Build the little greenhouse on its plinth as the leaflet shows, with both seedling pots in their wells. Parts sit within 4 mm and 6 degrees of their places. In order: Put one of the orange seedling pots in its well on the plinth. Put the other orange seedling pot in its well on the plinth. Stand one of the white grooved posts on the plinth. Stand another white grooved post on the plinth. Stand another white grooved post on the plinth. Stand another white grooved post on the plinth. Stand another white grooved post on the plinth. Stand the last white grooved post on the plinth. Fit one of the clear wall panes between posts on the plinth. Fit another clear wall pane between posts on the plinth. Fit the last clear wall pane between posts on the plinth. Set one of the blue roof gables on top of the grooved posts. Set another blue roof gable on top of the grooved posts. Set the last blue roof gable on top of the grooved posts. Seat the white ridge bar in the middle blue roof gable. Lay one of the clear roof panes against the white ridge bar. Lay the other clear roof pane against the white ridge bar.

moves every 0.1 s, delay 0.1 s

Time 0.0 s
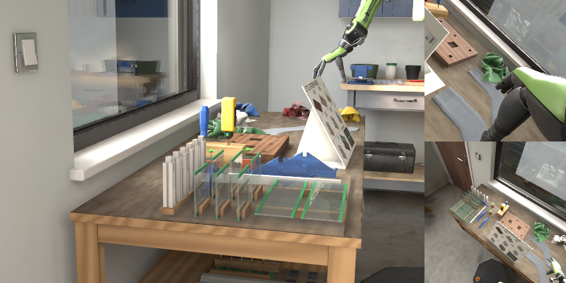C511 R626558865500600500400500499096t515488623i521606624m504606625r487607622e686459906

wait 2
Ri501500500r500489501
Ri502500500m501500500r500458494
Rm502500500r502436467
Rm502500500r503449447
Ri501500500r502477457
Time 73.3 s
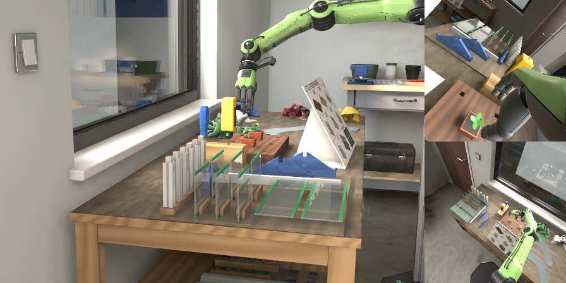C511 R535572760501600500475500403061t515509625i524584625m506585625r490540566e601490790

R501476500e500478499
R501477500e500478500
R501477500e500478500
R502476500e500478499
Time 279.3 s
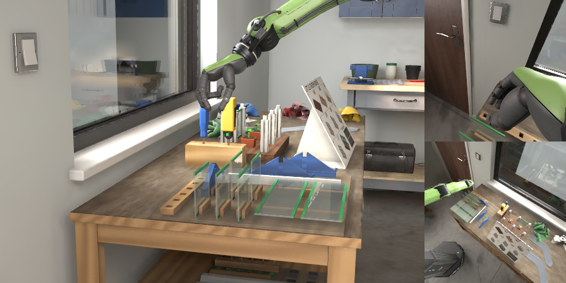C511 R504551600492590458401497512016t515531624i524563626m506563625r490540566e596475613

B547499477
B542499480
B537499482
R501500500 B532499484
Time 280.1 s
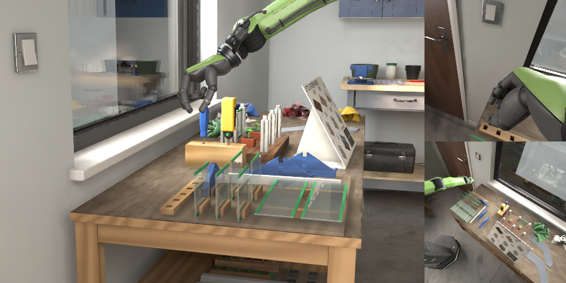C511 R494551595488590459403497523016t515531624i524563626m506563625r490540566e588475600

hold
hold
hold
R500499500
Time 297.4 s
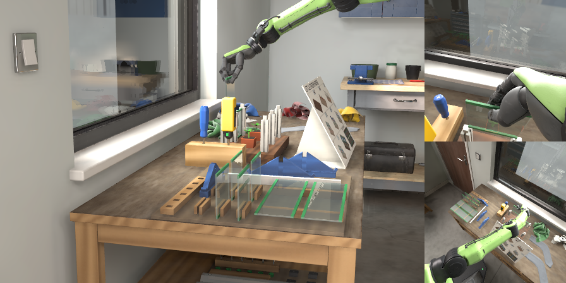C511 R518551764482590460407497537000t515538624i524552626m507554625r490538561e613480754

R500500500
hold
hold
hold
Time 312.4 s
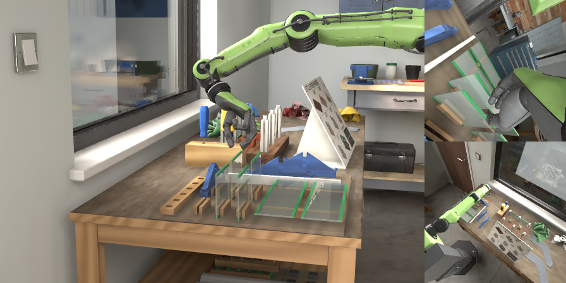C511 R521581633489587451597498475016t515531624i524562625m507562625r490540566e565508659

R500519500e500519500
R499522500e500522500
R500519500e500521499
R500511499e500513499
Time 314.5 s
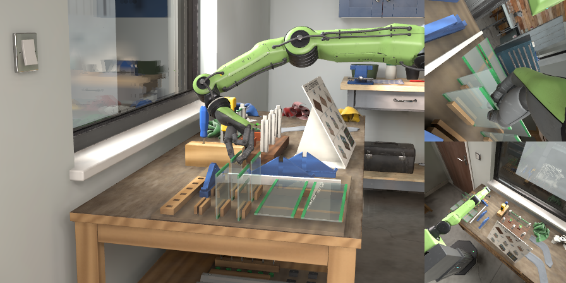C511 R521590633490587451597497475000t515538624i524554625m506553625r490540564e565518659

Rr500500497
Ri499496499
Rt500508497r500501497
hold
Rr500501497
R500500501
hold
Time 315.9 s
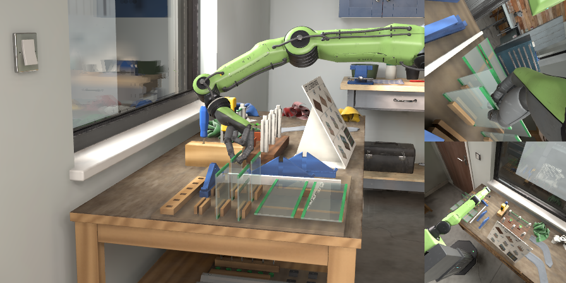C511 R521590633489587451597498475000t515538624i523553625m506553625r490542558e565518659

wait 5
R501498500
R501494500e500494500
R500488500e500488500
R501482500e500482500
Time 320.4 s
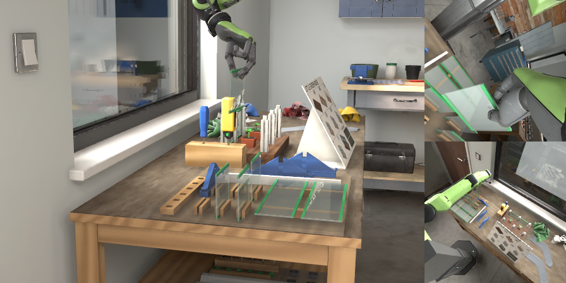C511 R521531631492587451597496477000t515538624i523554625m506553625r490541559e565460657

R503471477499492497500
R503476481500493498500
R503484488500496498500
R502492495
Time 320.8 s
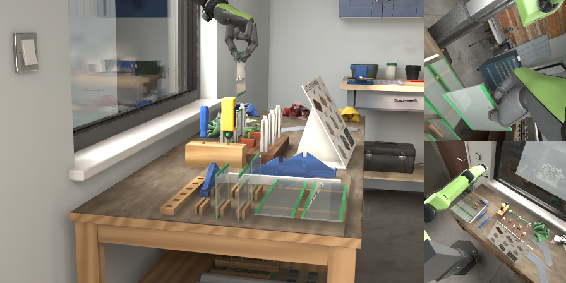C511 R522521622500587450599493487000t515538624i523554625m506553625r490541559e563456651

hold
R500499500
hold
hold
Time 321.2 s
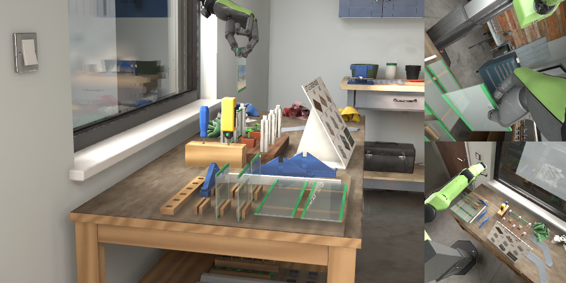C511 R522519621501586450599492488000t515538624i523554625m506553625r490541559e563455651

B496500501
B490500503
B483500505
B476500507
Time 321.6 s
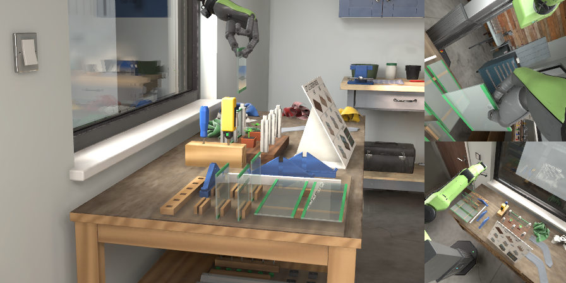C511 R523520622501587450599492488000t515538624i523554625m506553625r490541559e565455653

B468500509
B461500511
B456499513
B451499516
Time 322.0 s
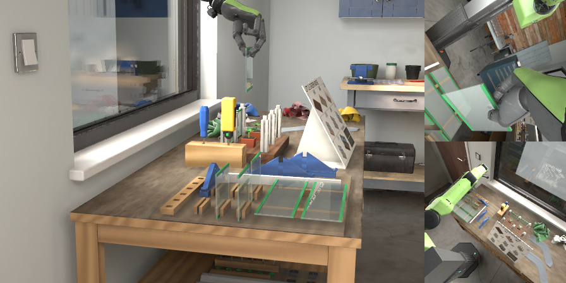C511 R530520631502586450599492491000t515538624i523554625m506553625r490541559e571456664

B445499516
B440499516
B436499519
B433499520
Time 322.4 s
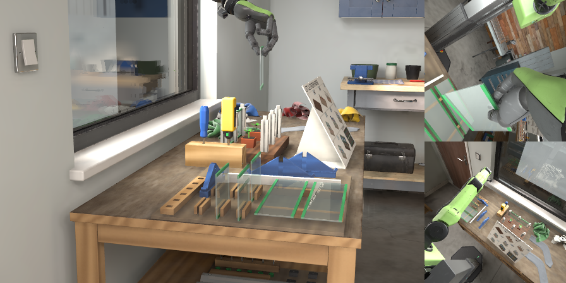C511 R539520645505586450600492496000t515538624i523554625m506553625r490541559e579455681

R501499500 B431499521
B429499522
B428498522
R500500500 B427498522
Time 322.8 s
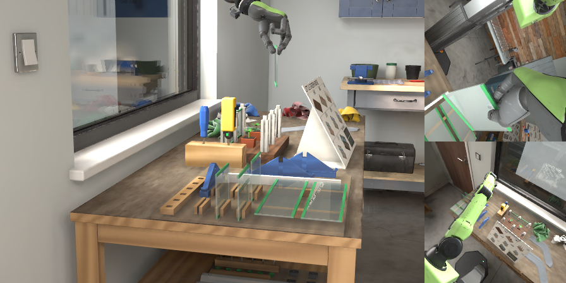C511 R550519663508586450600492503000t515538624i523554625m506553625r490541559e588455701

B428499521
B428499520
B430499521
R500500499500499500500 B433498521
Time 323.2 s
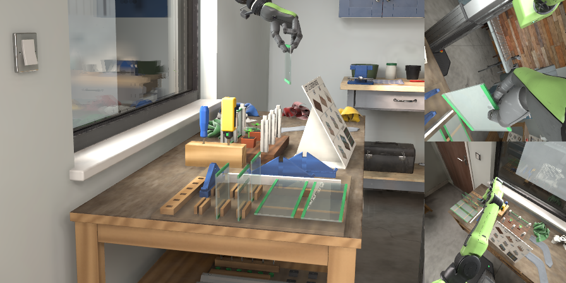C511 R560519683511586451599492509000t515538624i523554625m506553625r490541559e595455723

R500500499 B437499520
B441499517
R499500500 B445499516
B450499515
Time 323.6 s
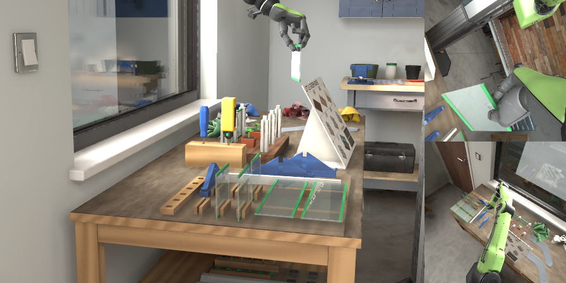C511 R567519698514586452599492515000t515538624i523554625m506553625r490541559e599455737

B455499513
B462499511
R500500498500500500500 B468499509
B475500506
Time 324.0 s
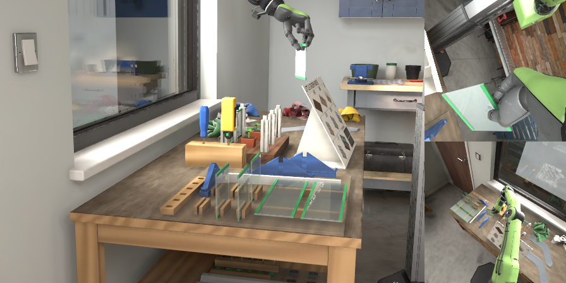C511 R573519712516586452598492520000t515538624i523554625m506553625r490541559e603455754

B482500504
B490500503
B497500500
B500500491
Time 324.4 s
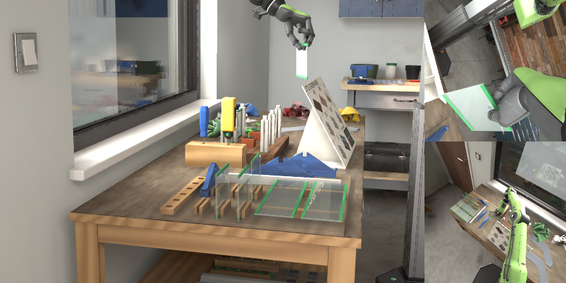C511 R574519718517586452598493520000t515538624i523554625m506553625r490541559e604455758

B501500477
R500500501 B500500462
B500500449
R499499505 B500500438
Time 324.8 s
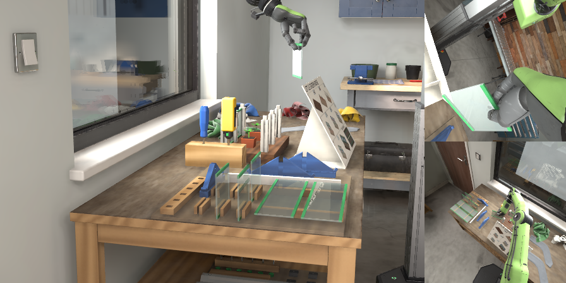C511 R569520729513587451599492512000t515538624i523554625m506553625r490541559e601455771

B500500431
B500500428
B500500428
R501500500 B500500431
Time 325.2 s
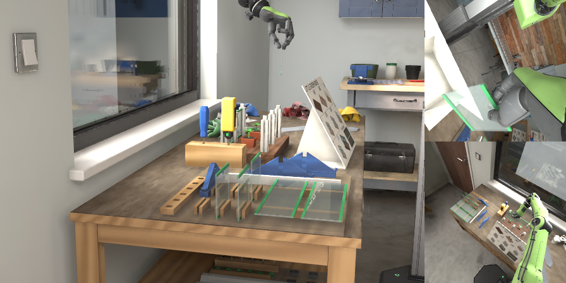C511 R561519765502586450599492492000t515538624i523554625m506553625r490541559e601456799

B500500439
B500500448
R500499498 B500500460
B500500475
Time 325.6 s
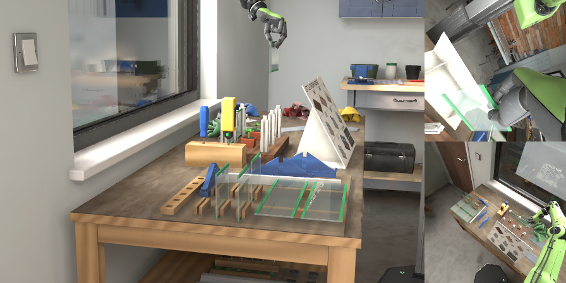C511 R560520796493586450596492474000t515538624i523554625m506553625r490541559e605456820

R500499497 B500500490
R500499496
hold
hold
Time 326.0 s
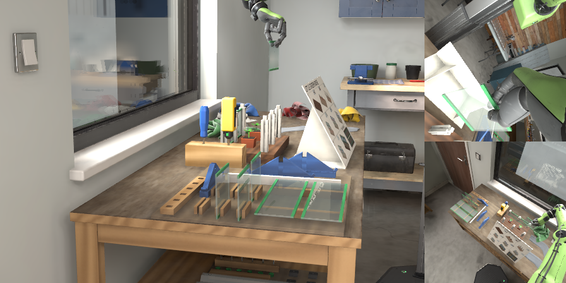C511 R560519800492586450596492471000t515538624i523554625m506553625r490541559e606455822

R501500501
hold
hold
hold
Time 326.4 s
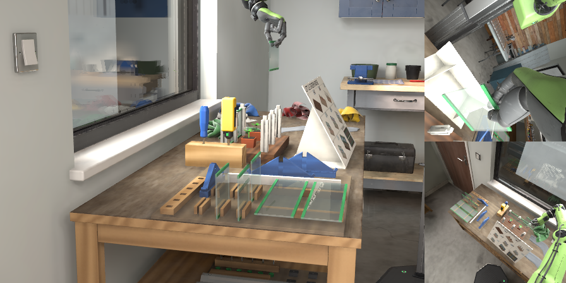C511 R560519800492586450596492472000t515538624i523554625m506553625r490541559e606455822

R503502483501494501500
R506503469501489501500
R504502474501492501500
hold
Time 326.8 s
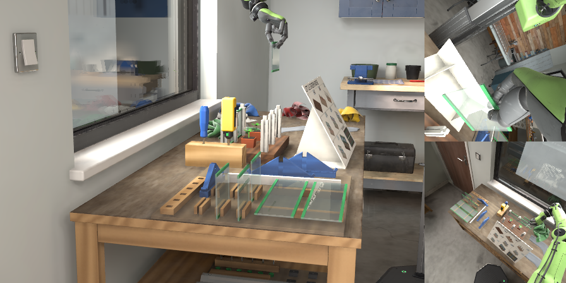C511 R562520792496587450598493481000t515538624i523554625m506553625r490541559e604453817

R501500500
hold
hold
R500503499e500504500
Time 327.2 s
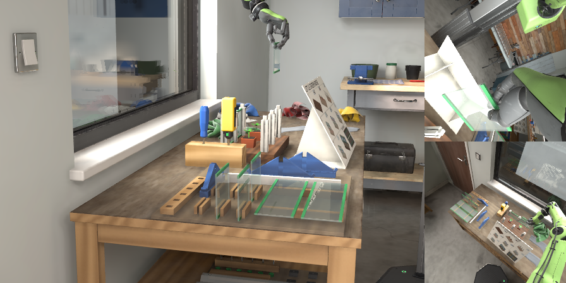C511 R562521791496587450598494482000t515538624i523554625m506553625r490541559e604453817

R500510498e500510499
R500517499e500517499
R500523501e500521500
R500528501e500523500
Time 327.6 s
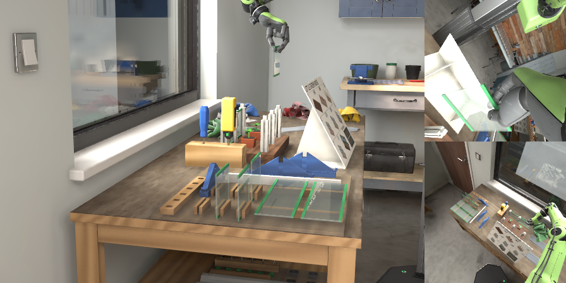C511 R562526791496587451598494481000t515538624i523554625m506553625r490541559e604460817

R500526500e500523500
R500523500e500523500
R500521500e500522499
R500522500e500522499
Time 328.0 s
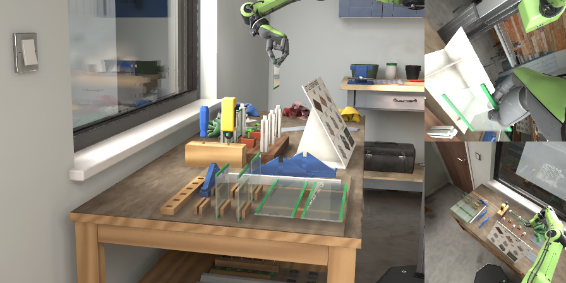C511 R562537791496587451598494481000t515538624i523554625m506553625r490541559e604470817

R499522500e500522499
R499523500e500522499
R500521499e500522499
R500518499e500521499
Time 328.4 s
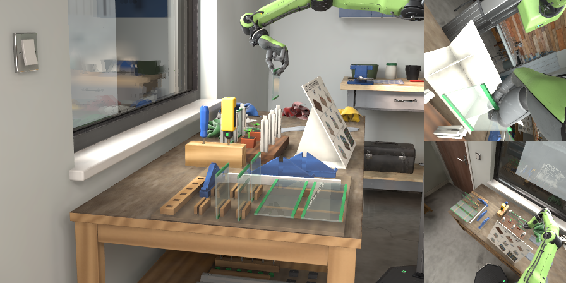C511 R562546791496587451598494481000t515538624i523554625m506553625r490541559e604477817

R500511500500499500500e500515499
Re500506499
hold
hold
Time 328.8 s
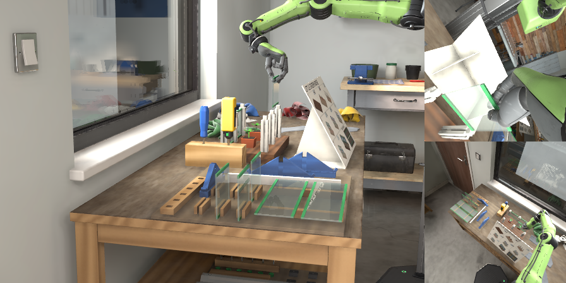C511 R562551791496587451598494482000t515538624i523554625m506553625r490541559e604484816

hold
hold
R500501500
R500506500e500507500
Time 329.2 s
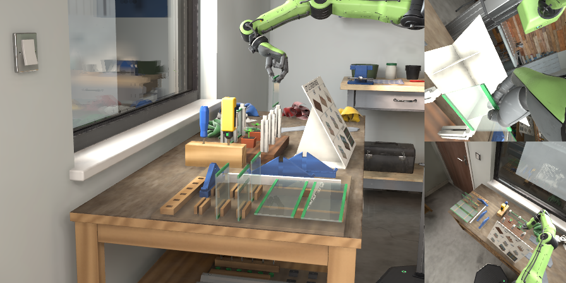C511 R562551791496587451598494482000t515538624i523554625m506553625r490541559e604483816

R501513500e500515500
R500517500e500518500
R499514500e500515500
R500507500e500509500
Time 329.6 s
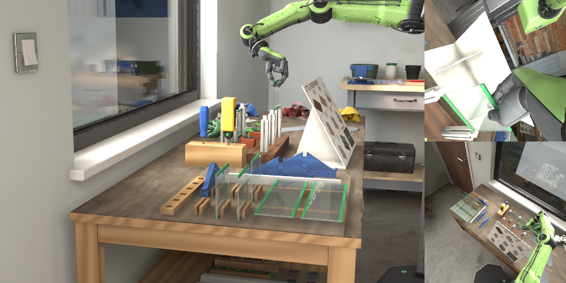C511 R562556791496587451598494482000t515538624i523554625m506553625r490541559e604488816

R501501499
hold
hold
hold
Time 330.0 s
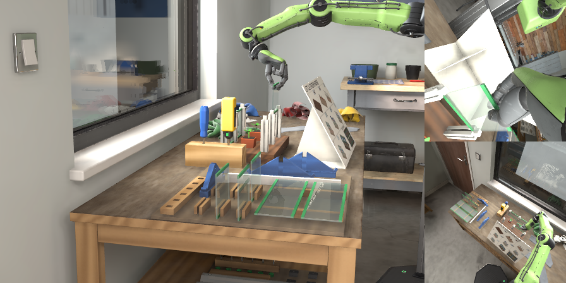C511 R562558791496587451598494482000t515538624i523554625m506553625r490541559e604490816

hold
R500504500e500504501
R501510500e500511501
R500517500e500517501
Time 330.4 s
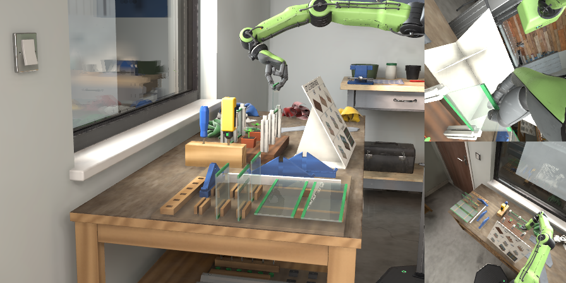C511 R562559791496587451598494482000t515538624i523554625m506553625r490541559e604492816

R500524500e500522501
R500527500e500523501
R500526500e500523501
R500524500e500523501
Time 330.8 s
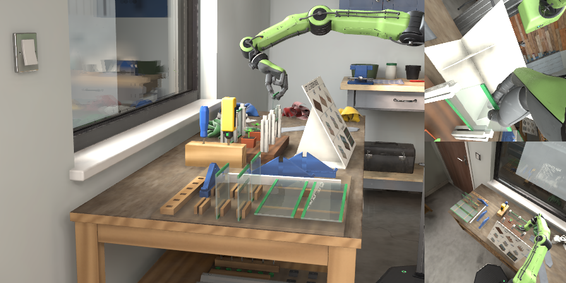C511 R562570791496587451598494482000t515538624i523554625m506553625r490541559e604502816

R500522500e500522500
R499522500e500522500
R499521500e500522500
R500519500e500522500
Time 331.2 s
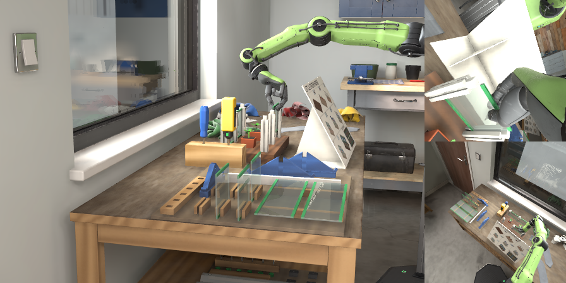C511 R562580791496587451598495482000t515538624i523554625m506553625r490541559e604512816

R500513500e500518500
hold
hold
R501501499
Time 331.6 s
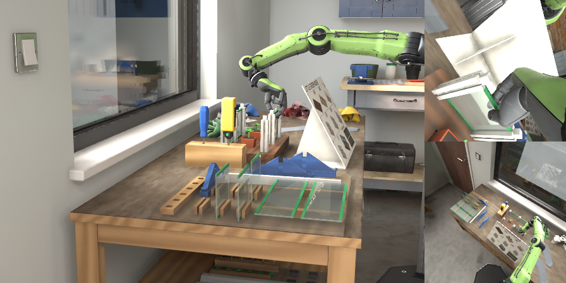C511 R562584791496587451598494482000t515538624i523554625m506553625r490541559e604517816

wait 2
Rt500506498i499497499m500497498r500499500
Rt500502500i500499500m500499500
Rt500499500i500501500m500501500r500501500
Rt500498500i500502500m500502500r500501500
Rt500497500i500504500m500504500
Rt500496500i500505500m500505500
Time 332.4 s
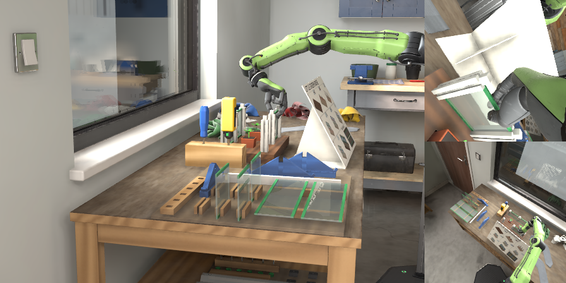C511 R562584791496587451598494482004t515536624i523555625m507554625r490541559e604517816

Rt500495500i500506500m500507500r500499503
Rt500497500r500499505
Ri500503500r500499505
hold
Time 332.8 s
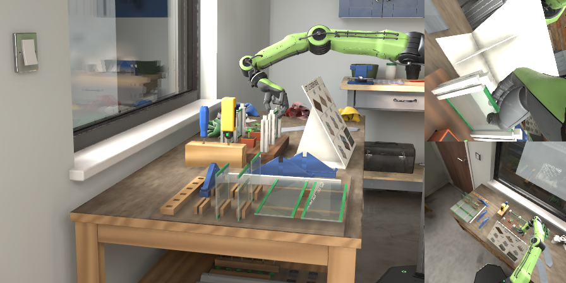C511 R562584791496587451598494482015t515532624i523561625m507561625r490540563e604517816

Rr500500502
hold
hold
R500498500
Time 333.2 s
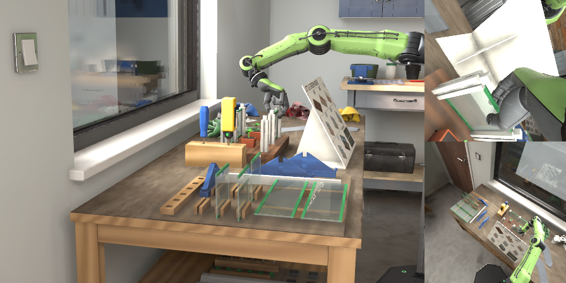C511 R562584791496587451598494482016t515532624i523562625m507562625r490540566e604517816

R500494500e500495500
R500488500e500488500
R501483499e500482501
R501478500e500479500
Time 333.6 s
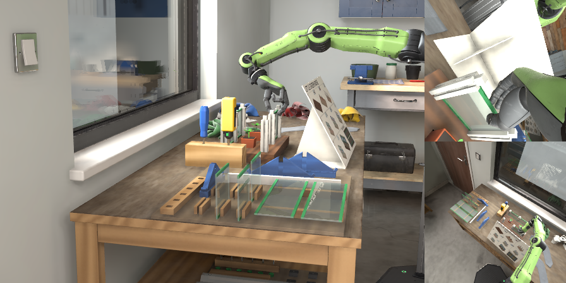C511 R562580791496587451598494482016t515532624i523562625m507562625r490540566e604512816

R501473500e500477500
R501472500e500477500
R501474499e500477500
R501477500e500478500
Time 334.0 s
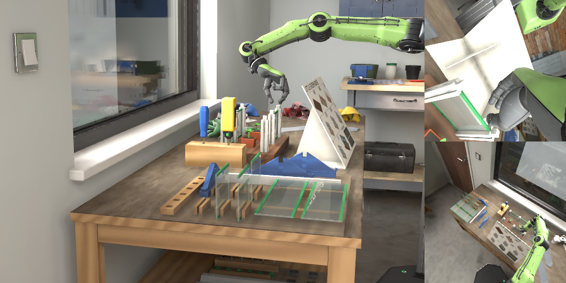C511 R562568791497587450598493482016t515532624i523562625m507562625r490540566e604502816

R501477500e500478500
R501477500e500478500
R501477500e500478500
R501477500e500478500
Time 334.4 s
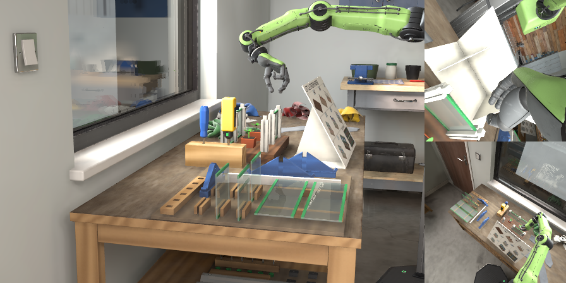C511 R562558791497587450598494482016t515532624i523562625m507562625r490540566e604492816

R501477500e500478500
R501477500e500478500
R501476500e500478500
R501477499e500478500
